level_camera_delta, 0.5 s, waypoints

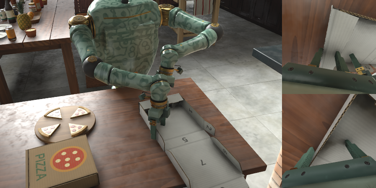R 53 700 842, -1 100 -6, 43 6 90, 95. L 76 655 1020, -17 97 -19, 34 -12 -93, 38. Base. Camera 718, -2 53 85, 100 3 0

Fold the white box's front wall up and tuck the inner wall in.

R501502498500500500499 L502501498500499498498 B500500500
